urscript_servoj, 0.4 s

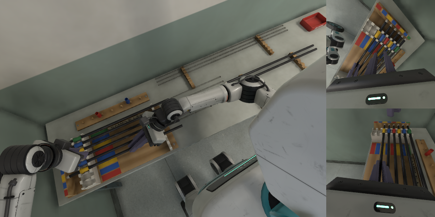R joints 62 4 -78 88 -108 48 -4, 398 248 66, 0 77 -63, 98 -11 -14, 11. L joints 119 77 -109 107 95 -87 -22, 450 407 168, 20 -2 -98, 76 63 14, 23. Torso joints 268. Base. Camera 201 147 775, 37 -13 -92, -50 -86 -8
servoj([1.0774, 0.0635, -1.3613, 1.5352, -1.8800, 0.8429, -0.0695]) # right
rq_move(234) # right
servoj([2.0819, 1.3461, -1.9012, 1.8591, 1.6501, -1.5159, -0.3898]) # left
rq_move(208) # left
set_torso([0.268])
set_base([0.000, 0.000, 0.0000])

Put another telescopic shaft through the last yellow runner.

rq_move(204) # right
rq_move(199) # left
